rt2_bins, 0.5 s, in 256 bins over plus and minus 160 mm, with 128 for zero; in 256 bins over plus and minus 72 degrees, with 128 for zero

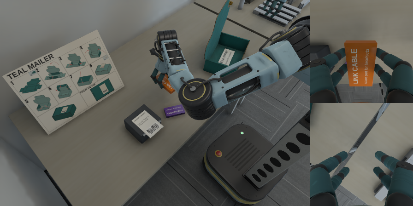R 466 -470 874, 17 26 -95, 69 -72 -7, 52, tips 19 -34 131, 19 34 131, -19 34 131, -19 -34 131. L 440 352 879, 1 1 -100, 5 -100 -1, 50, tips 19 32 131, 19 -34 131, -19 -34 131, -19 32 131. Base. Camera -49 789 1619, 46 -36 -81, -62 -78 -1

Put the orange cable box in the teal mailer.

0 128 128 128 128 128 128 136 128 128 128 128 128 128 128 128 128 128 128 128 73 53 128 128 128 101 175 128 128 128 128 128 128 128 128 128 128 128 128 128 128 128
